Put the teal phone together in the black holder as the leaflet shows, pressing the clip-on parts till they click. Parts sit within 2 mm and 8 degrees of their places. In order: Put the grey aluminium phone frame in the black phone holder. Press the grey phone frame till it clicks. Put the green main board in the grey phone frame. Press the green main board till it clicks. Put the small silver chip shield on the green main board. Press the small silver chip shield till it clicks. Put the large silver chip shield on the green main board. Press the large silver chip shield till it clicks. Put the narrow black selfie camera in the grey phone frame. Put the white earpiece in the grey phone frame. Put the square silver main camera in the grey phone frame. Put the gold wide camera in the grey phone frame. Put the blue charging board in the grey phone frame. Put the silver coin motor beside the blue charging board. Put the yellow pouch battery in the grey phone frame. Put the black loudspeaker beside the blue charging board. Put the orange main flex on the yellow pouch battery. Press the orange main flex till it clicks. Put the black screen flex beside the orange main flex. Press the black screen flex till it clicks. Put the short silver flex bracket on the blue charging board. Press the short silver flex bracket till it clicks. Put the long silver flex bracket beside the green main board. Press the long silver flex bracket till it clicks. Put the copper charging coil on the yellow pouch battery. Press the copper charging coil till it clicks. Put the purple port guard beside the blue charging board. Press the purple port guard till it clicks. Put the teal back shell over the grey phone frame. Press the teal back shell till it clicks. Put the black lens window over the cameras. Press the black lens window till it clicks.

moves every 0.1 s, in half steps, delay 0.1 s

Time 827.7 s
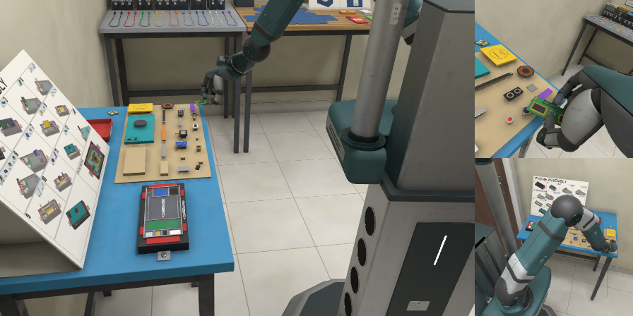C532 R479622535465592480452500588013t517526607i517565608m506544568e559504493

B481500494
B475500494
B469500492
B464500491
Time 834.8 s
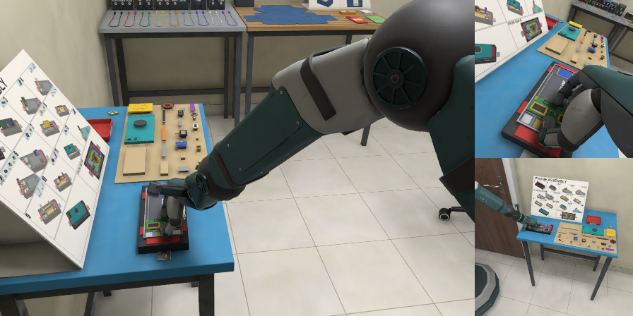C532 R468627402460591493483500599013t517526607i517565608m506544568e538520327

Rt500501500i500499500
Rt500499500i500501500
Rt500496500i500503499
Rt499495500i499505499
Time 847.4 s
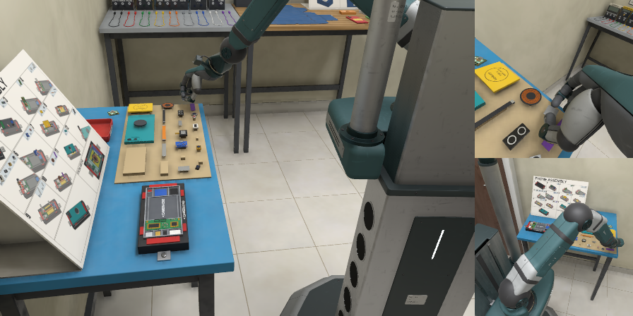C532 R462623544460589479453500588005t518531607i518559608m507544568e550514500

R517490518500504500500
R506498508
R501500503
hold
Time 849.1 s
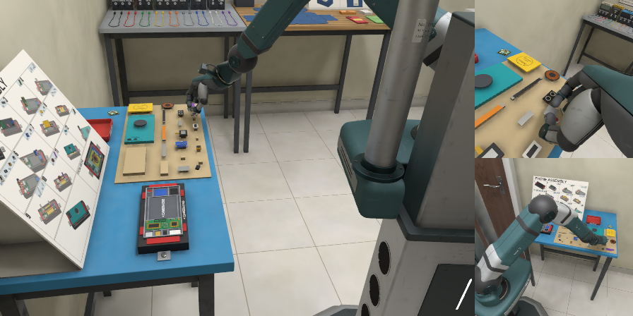C532 R469621517459589482459499591005t518531607i518559608m507544568e555512468

B432501491
B429501489
B427501489
B425501489
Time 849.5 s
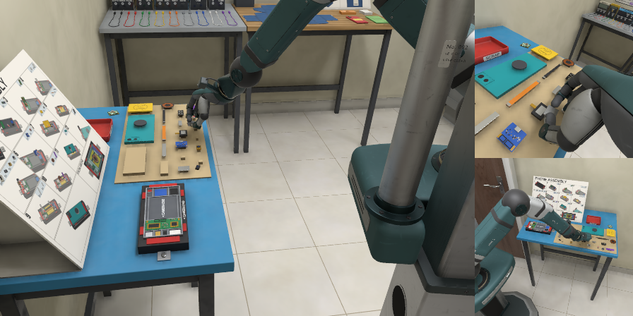C532 R472621493458589483462499592005t518531607i518559608m507544568e556512441

B425501489
B425501489
B426501488
B427501489
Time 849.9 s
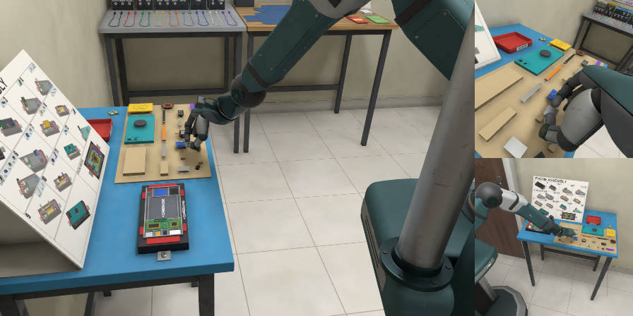C532 R473621466458589485465499594005t518531607i518559608m507544568e555512411

B429501489
B432500490
B435500490
B439501489
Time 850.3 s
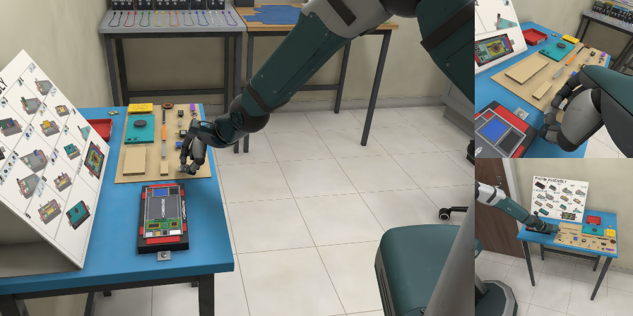C532 R473621440457589486468499595005t518531607i518559608m507544568e554512382

B443501489
B448500493
B453500494
B458500493
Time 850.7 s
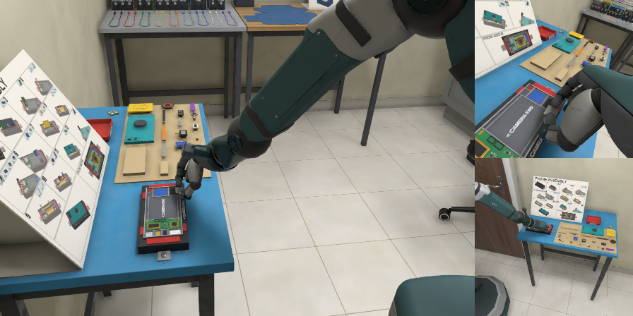C532 R473621419457589487471499596005t518531607i518559608m507544568e552512359

B464500493
B471500495
B477500496
B484500497
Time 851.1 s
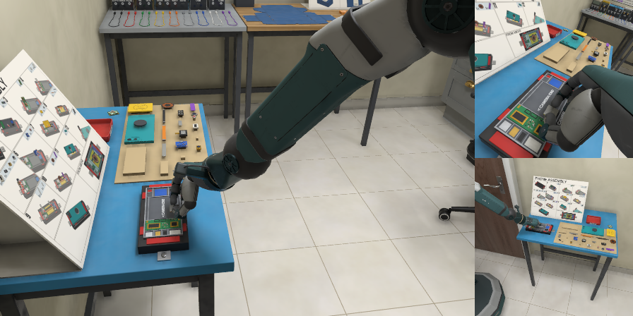C532 R473621406457589488472499596005t518531607i518559608m507544568e550512344

B491500498
hold
hold
hold
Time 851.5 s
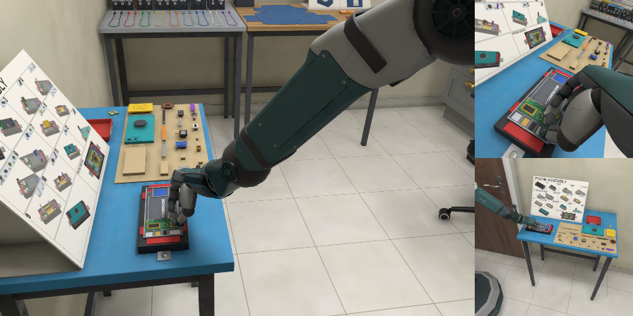C532 R473621402456589488473499596005t518531607i518559608m507544568e550512340

hold
R503510497497502501500
R506522495495506503500
R505522497
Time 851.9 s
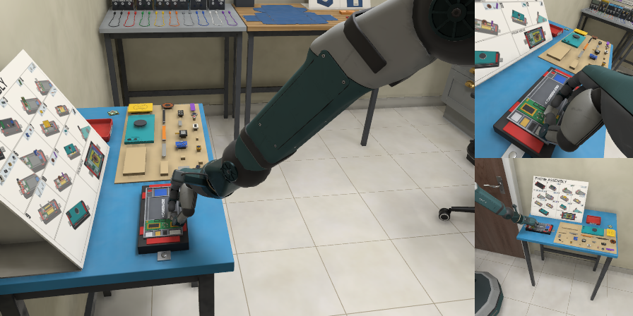C532 R473622402456589488474500596005t518531607i518559608m507544568e550512340

R503514499497504501500
R500506500499502502500
hold
hold
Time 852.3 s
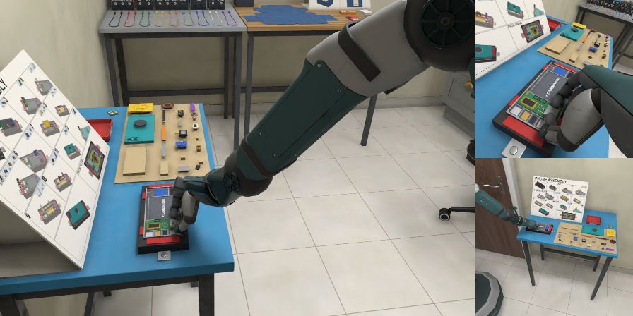C532 R473626402454588487476502597005t518531607i518559608m507544568e549514341

hold
R500500500
R500502500
hold
hold
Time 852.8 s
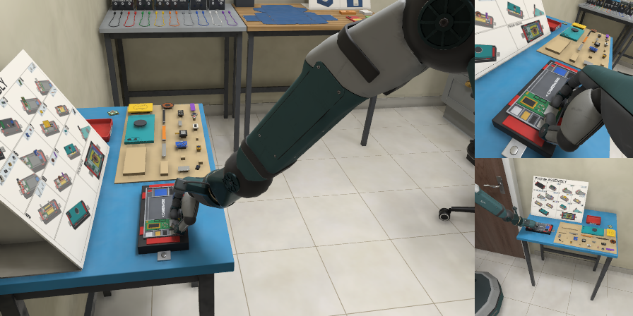C532 R473626402454588487476501597005t518531607i518559608m507544568e549514341

hold
Rt500501499i500498500
Rt500499500i500499500
Rt500498500i500502500
Rt500495500i500505499
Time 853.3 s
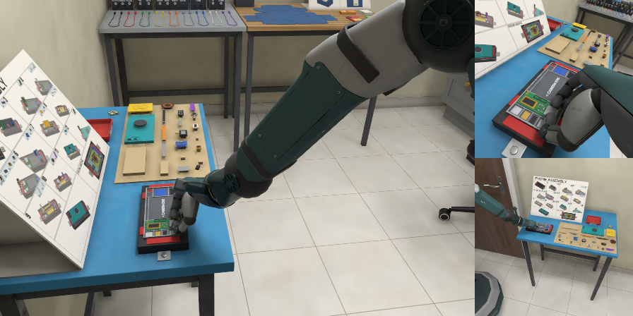C532 R473626402454588488476501597005t518531607i518559609m507544568e549514341

Rt500496500i499507500m500500501
Rt500498500i499505500m500500503
Rt500501499m500499505
hold
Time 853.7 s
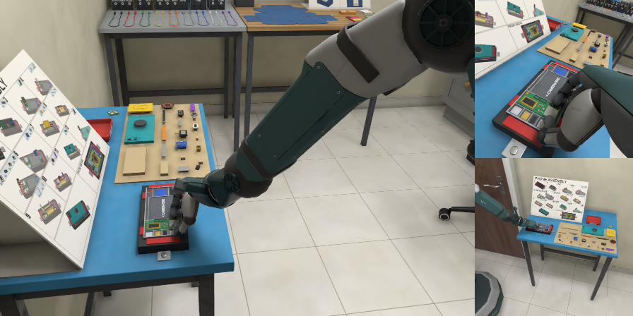C532 R473626402454588488476501597013t518527607i518565608m507544569e549514341

Ri500500499m500500503
hold
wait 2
R500494500
R500490500501498498500t500505500i501495500
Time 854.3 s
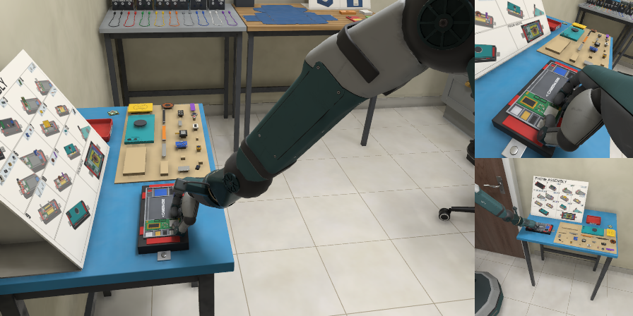C532 R473626402454588487476501597012t518528606i517566608m507544574e549514341

R500490500509482486500
R500494500517466472500i500495500
R500496500521456467500i500495500
R500496500521454467500t500501500i500495500
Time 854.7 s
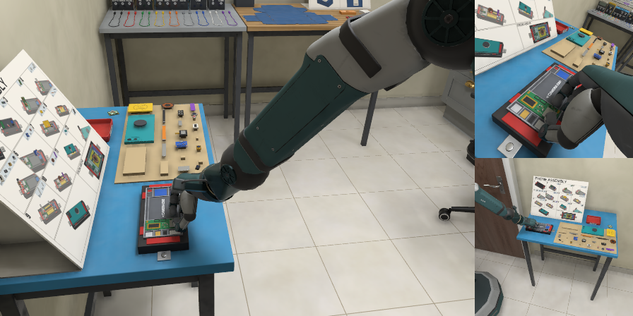C532 R474625402465593488464499593005t518532606i518561608m507544574e549513341

R501496498521454467500t500502500i501495500
R501496498520456470500t500503500i501495500
R498496499516464476500t500503500i501495500
R498498499510474482500t500503500i500495500
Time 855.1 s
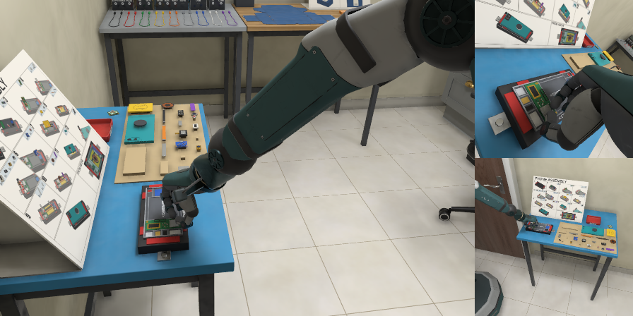C532 R475624402491600496435498576000t518535606i519555608m507544574e549513340

R500506500505486491500t500503500i500497500
R501514498501494496500t500503500
R503516499t500504500
R503518499t500505500
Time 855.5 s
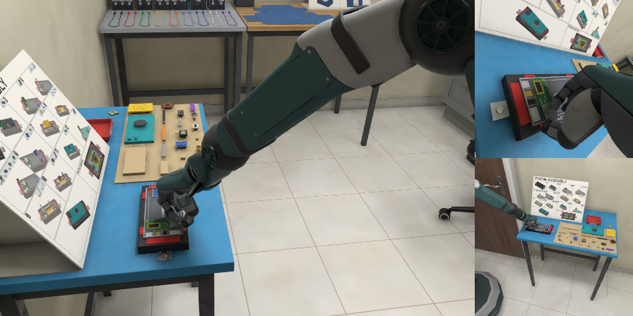C532 R475625402500600500426500567000t518538607i519551608m507544574e548514341

R505520497t500502499i500498499
R505524497t501507496i501493496m500500498
R505526497t502511493i503488493m500500497
R508526496t502513492i503487493m500500497
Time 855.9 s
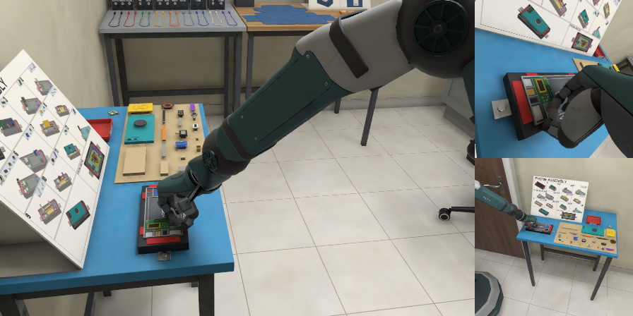C532 R475626402500600501426499567000t518540606i519551606m507544574e547515341

Rm500500497
R508524496m500500497
R505516497m500500497
R503506497m500500497
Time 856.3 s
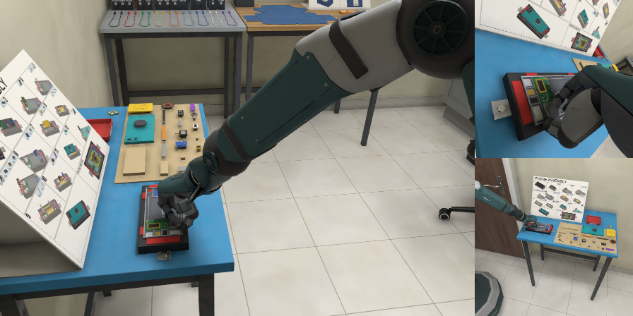C532 R475626402499600501426499567000t518541605i519551606m507544569e547515341

R503498499m500500497
R503490499m500500497
R500490500500500500500t502513492i503488492m500500497
Rm500500497
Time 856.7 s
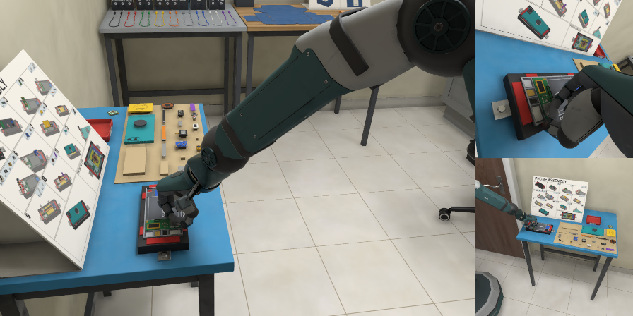C532 R475625402500600500426500567000t518540606i519550607m507544565e548515341

Rm500501498
hold
R501498498
R502490486500498500500t501507496i501496495m500500502
R502482467500496500500t500492500i499511500m499500504
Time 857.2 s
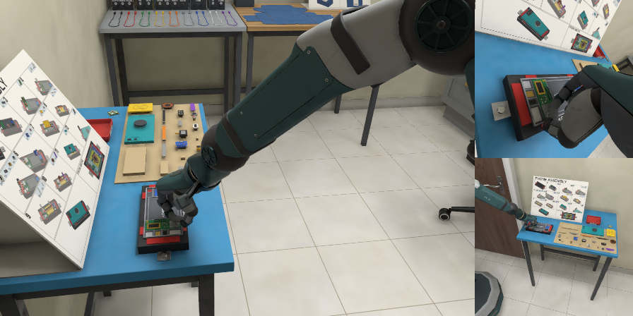C532 R475625401500600500426500567000t518540606i519550607m507545563e548514340

R501486437500492500500t499485501i498521501m499499509
R501494410500488500500t499484501i498520502m500499505
R500498391500484500500t499487502i498512501m500500503
R501498381500482500500t500494500m500500504
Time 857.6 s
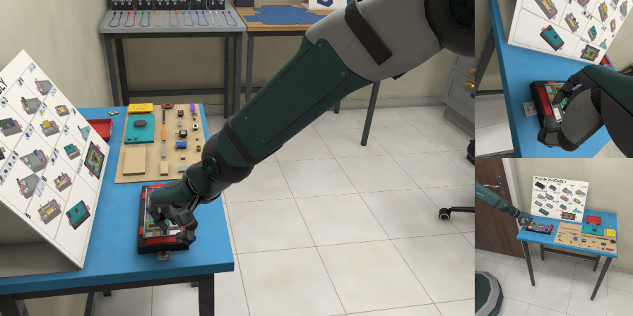C532 R475622387500600500421500562015t517526606i517570608m506544570e549508334

R501498377498480499500
R499498376498480499500
R499498376498478499500i500499500
R499498382498478499500
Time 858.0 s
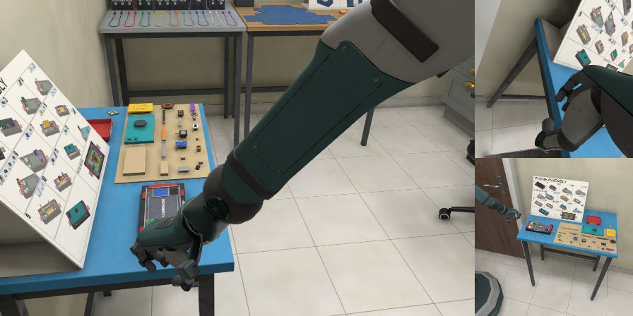C532 R475622362500600500413500550020t517522606i517572608m506544574e550502324

R500498399498482499500
R498498424498486499500
R497500455
hold
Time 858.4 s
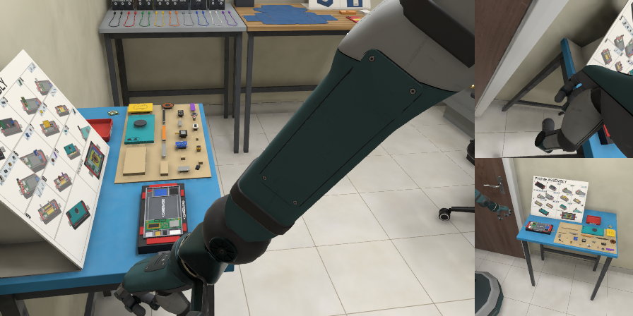C532 R475622343500600500408500539020t517522606i517571608m506544574e551498316

hold
hold
hold
hold
B502500500
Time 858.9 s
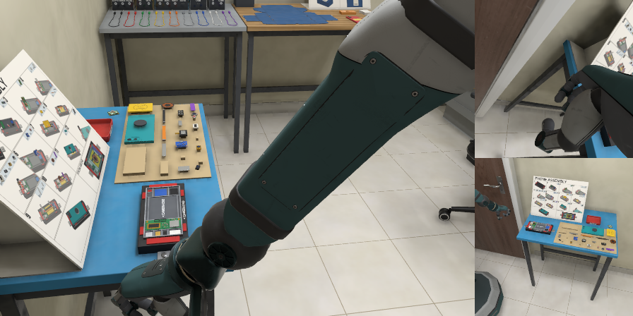C532 R475622342500600500408500539020t517522606i517571608m506544574e551498315

B508500500
B518500500
B528500500
B538500501
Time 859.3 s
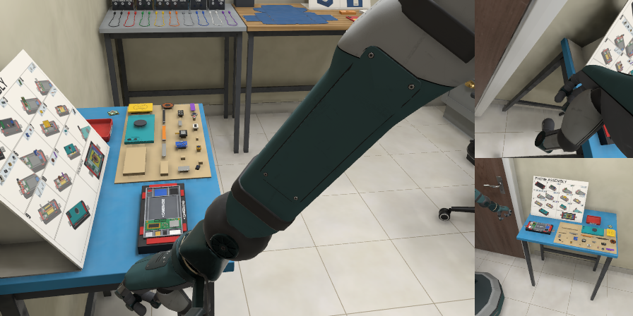C532 R476622347500600500408500539020t517522606i517571608m506544574e551498318

B546500501
B553500501
B558500500
B563500500
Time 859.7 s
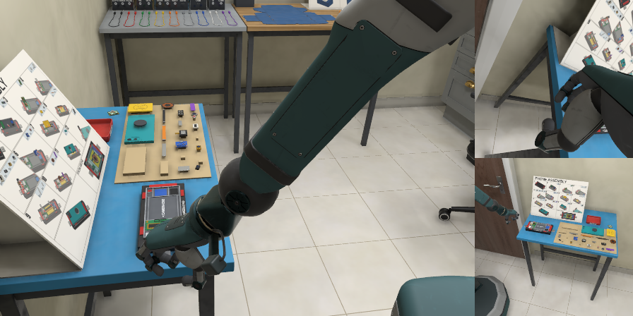C532 R479622367500600500408500539020t517522606i517571608m506544574e555498336

B568500500
B570500501
B570500501
B570500501
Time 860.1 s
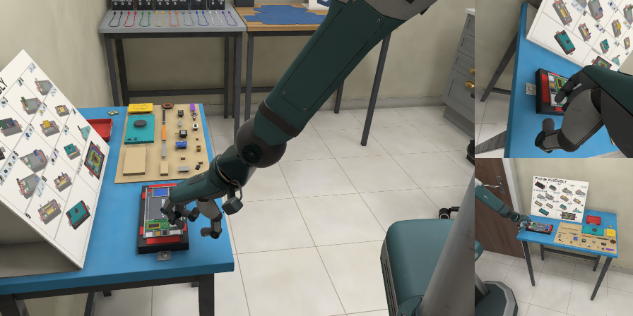C532 R484622395500600500408500538020t517522606i517571608m506544574e559498364

B568500501
B565500501
B560500500
B554500500
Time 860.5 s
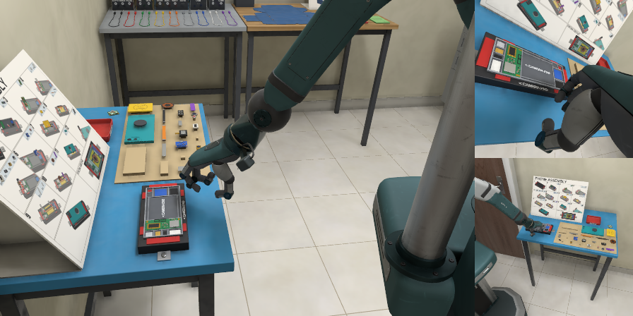C532 R489622423500600500408500538020t517522606i517571608m506544574e564498392

B546500500
B538500500
B530500500
B520500500
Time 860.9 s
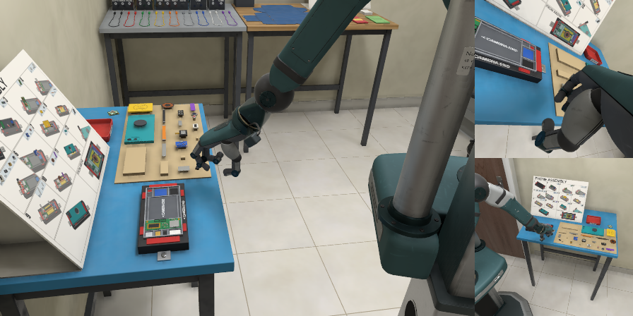C532 R492622441500600500408500538020t517522606i517571608m506544574e568498412

B510500500
B506500504
B512500512
B523501524
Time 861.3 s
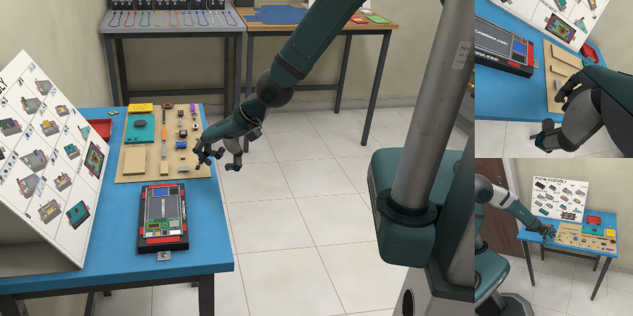C532 R492622445500600500407500537020t517522606i517571608m506544574e569498418

R501500503 B535501536
R499500497500498500500 B545502547
B554503556
B560504563
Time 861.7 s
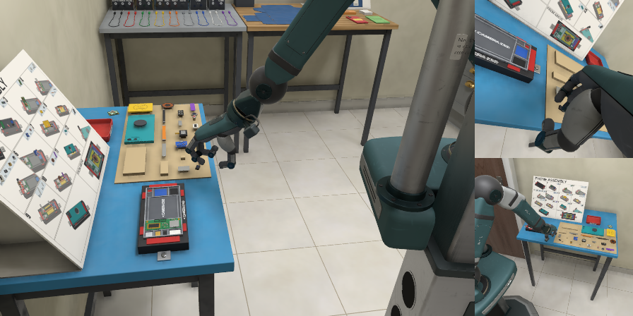C532 R488622446500600500403500526020t517522606i517571608m506544574e567498427

B565504566
B567504567
B567504568
B564504566
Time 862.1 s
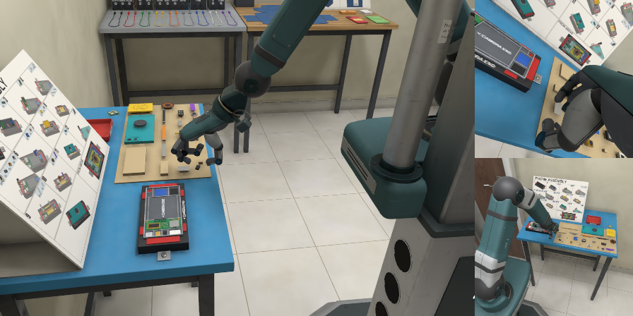C532 R480622448500600500400500506020t517522606i517571608m506544574e562498444

B559504562
B552503554
B544502543
B534502533
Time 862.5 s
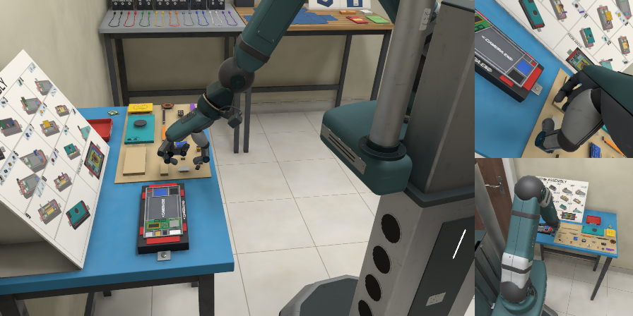C532 R473622448500600500401500489020t517522606i517571608m506544574e554498459

B523501523
B511501510
R501498503
hold
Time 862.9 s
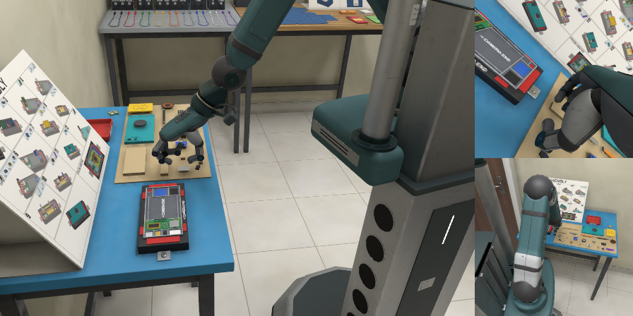C532 R470622448500600500401500483020t517522606i517571608m506544574e549498465

R500500500
hold
hold
hold
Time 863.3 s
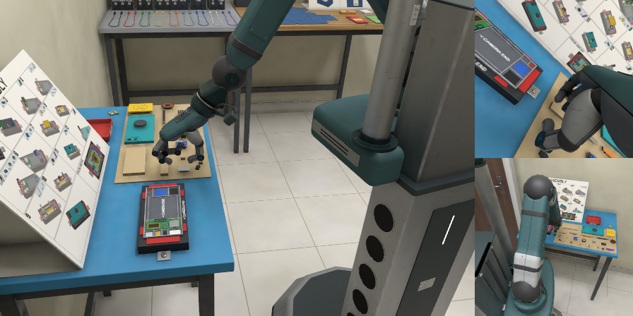C532 R471622448500600500401500483020t517522606i517571608m506544574e549498465

hold
hold
R514500496500498500500 B500500500
R526500491
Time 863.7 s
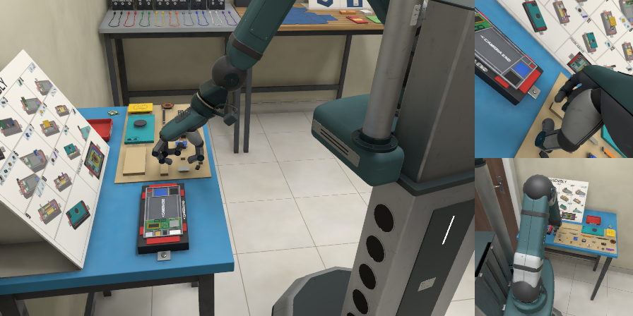C532 R471622448500600500401500483020t517522606i517571608m506544574e549498465

R521500494500498500500
hold
hold
hold
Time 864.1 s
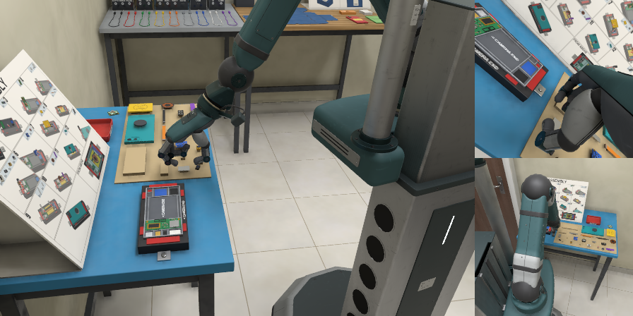C532 R474622447500600500402500482020t517522606i517571608m506544574e551497465

B501500499
B508500497
B517500493
B520500490
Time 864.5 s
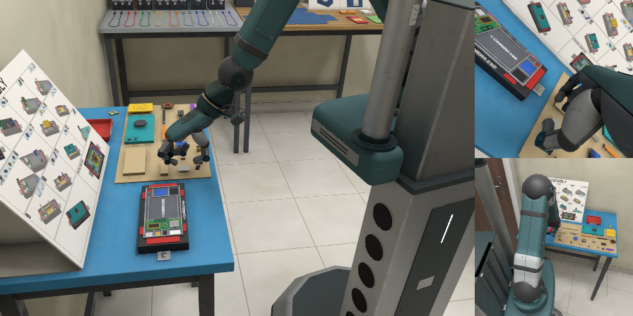C532 R473622448500600501402500482020t517522606i517571608m506544574e551497466

B512500490
hold
hold
hold
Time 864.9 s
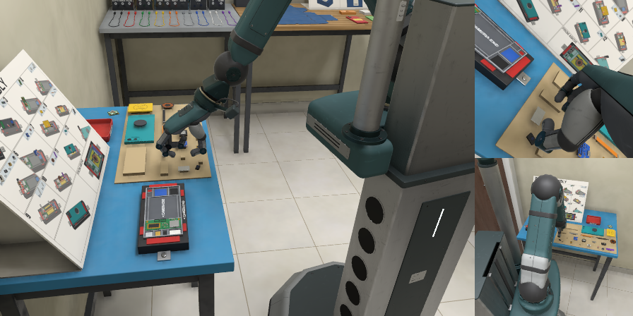C532 R471622456500600500401500484020t517522606i517571608m506544574e549497472

hold
hold
hold
hold
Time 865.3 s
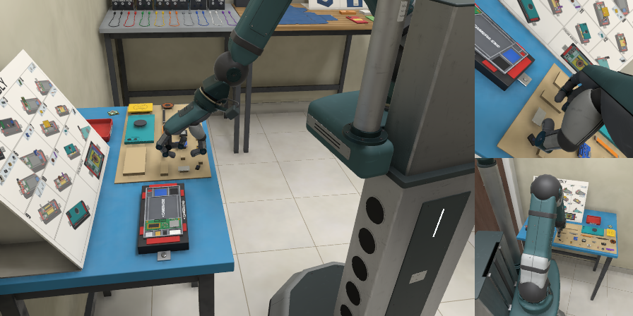C532 R471622455500600500401500484020t517522606i517571608m506544574e549497472

hold
R501524498
R499546496
R499544497
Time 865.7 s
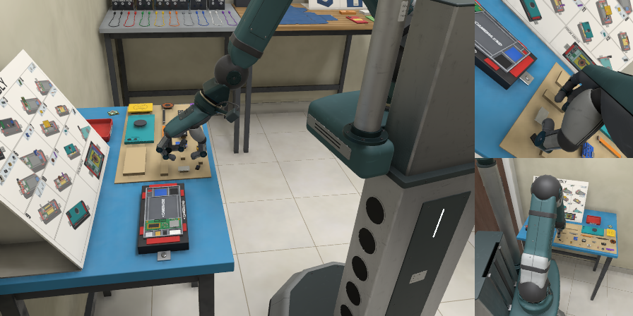C532 R472625455500600500401500484020t517522606i517571608m506544574e547498471

R500528500
R502512501
hold
hold
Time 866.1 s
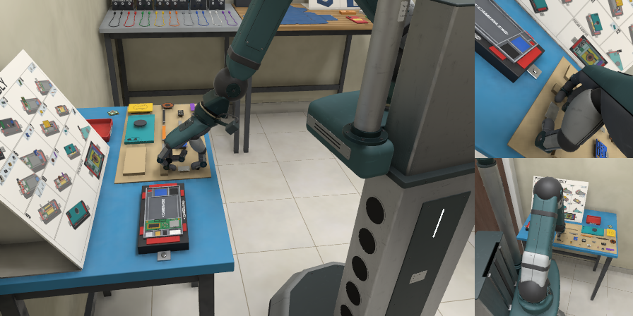C532 R471630455500600500401500483020t517522606i517571608m506544574e543502470

Rt500505500i501495500
hold
Ri500495500
Rt500502500i500495500
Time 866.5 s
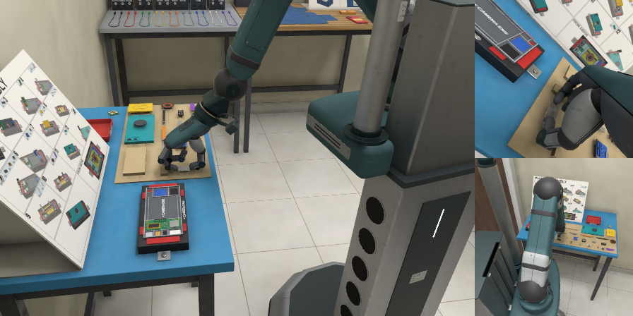C532 R471630455500600500401500483014t517526606i518567608m506544574e543502470

Rt500502500i500495500
Rt500498499i500499499
Rt500500499i500498498m500500498
Rm500500497
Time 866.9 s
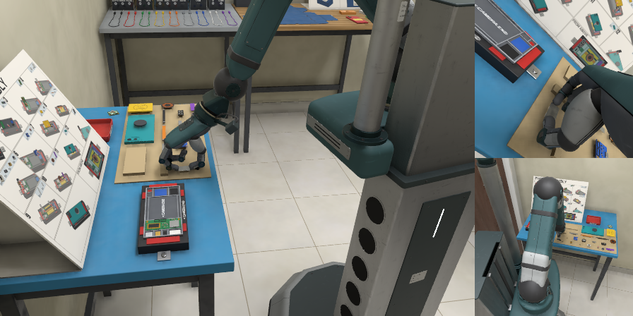C532 R471630455500600500401500484013t517526606i518564608m506544574e543502470

Rt500502500i500497500m500500497
Rm500500497
Rm500500497
hold
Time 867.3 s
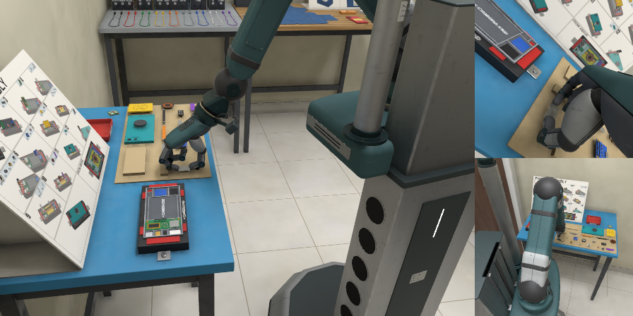C532 R471630455500600500401500484012t517527607i517564608m506544570e543502470

hold
R498480499
R493462496
R467464479500496500500
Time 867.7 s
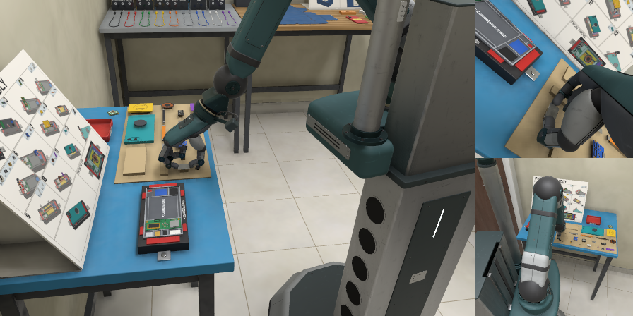C532 R471628455500600500401500483012t517527607i517564609m506544569e544501471

R437476460500494500500
R416486447500492500500
R412488446500492500500
R425492452
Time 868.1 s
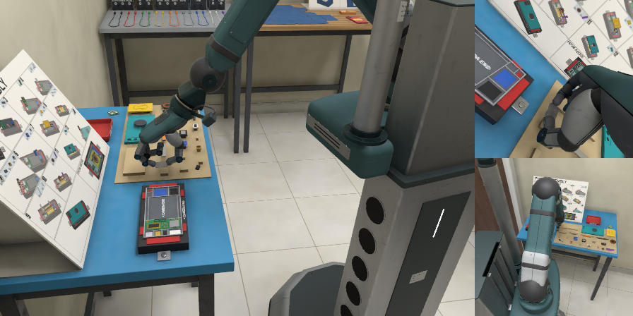C532 R457623446501600501402501479012t517527607i517564609m506544569e542503468

R442496463499496502500
R469498480499498502500
hold
R501498498
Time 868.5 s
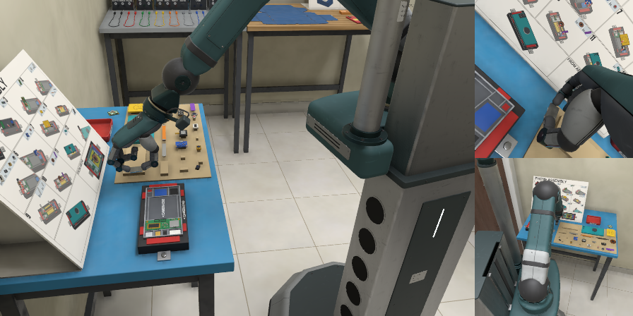C532 R447622440501600501403501477012t517527607i517564609m506544569e536509465

hold
B499500499
B493500498
B481500496
